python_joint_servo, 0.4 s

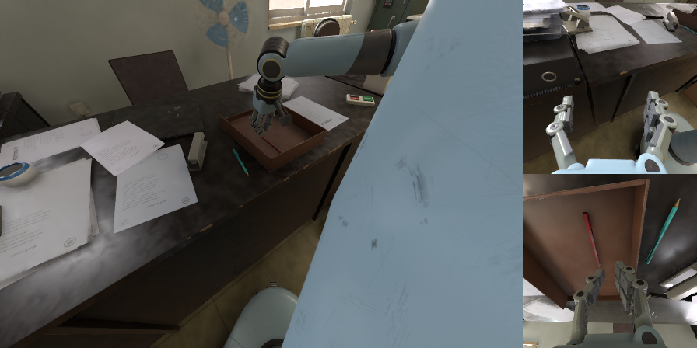R joints -16 57 109 39 -73 46, 362 -511 87, 24 -18 -95, 46 89 -6, 18. L joints -9 37 86 -79 52 -80, 434 324 62, 55 -68 -49, -76 -65 6, 104. Torso joints 494. Camera 111 -69 420, 34 -58 -74, -87 -50 0
right.servo_j([-0.277, 1.001, 1.896, 0.689, -1.279, 0.796])
right.gripper.move(0.018)
left.servo_j([-0.153, 0.647, 1.498, -1.384, 0.910, -1.402])
left.gripper.move(0.104)
torso.move(0.494)

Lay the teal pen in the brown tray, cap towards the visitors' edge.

right.servo_j([-0.059, 0.695, 1.883, 0.581, -1.587, 0.761])
right.gripper.move(0.023)
left.servo_j([-0.154, 0.648, 1.500, -1.385, 0.910, -1.401])
